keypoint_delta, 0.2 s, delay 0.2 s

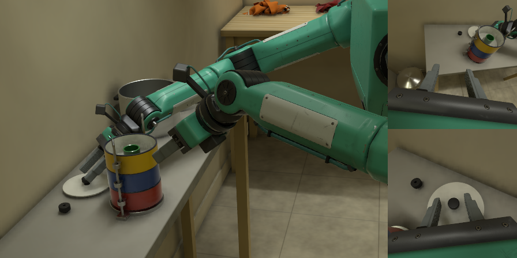R -318 662 1301, -73 61 -31, -40 -1 92, 46. L -74 441 941, -64 64 43, 55 -1 83, 50. Base. Camera 704, -3 39 92, 100 7 0

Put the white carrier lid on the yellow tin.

R495513498500500501500500501 L500500500501500501500500501 B500500500
